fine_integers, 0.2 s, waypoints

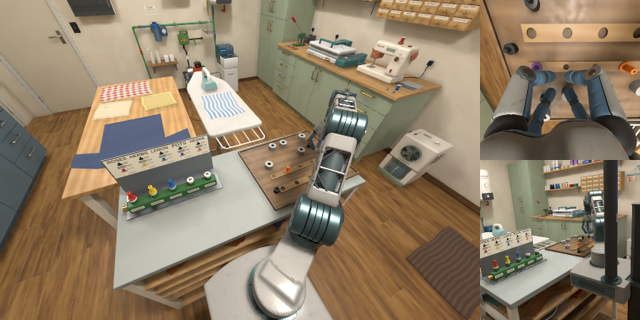R 474 -498 101, 0 1 -100, 69 72 1, 30, tips 0 -24 157, 25 0 157, 0 25 158, -25 0 157. Base. Head -23 46. Camera 14 131 704, 64 -27 -72, -39 -92 0
47394,-49793,10144,-11707,-29095,-147,3021,0,-2443,15738,2471,0,15710,0,2478,15778,-2456,0,15723,0,0,0,-4005,7991

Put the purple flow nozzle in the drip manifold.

47107,-54114,9678,-11748,-29151,-51,2989,0,-2392,15735,2430,0,15700,0,2490,15774,-2409,0,15717,-4,0,-2,-3999,7989
